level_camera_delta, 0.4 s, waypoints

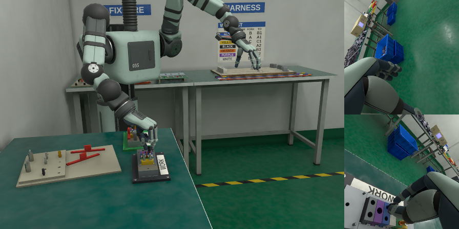R -78 350 883, 8 100 -2, 95 -9 -31, 0, tips 13 30 105, 13 47 106, 5 36 61, -8 34 54. L 311 180 1356, 0 100 0, -66 0 75, 81, tips 13 10 103, 18 -89 104, 3 -89 105, -11 -90 102. Base. Camera 416, -1 27 96, 100 3 0

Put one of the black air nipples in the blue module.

R500505500t500501500i500498499m500500500r500500500 L500500500500500500500 B500500500
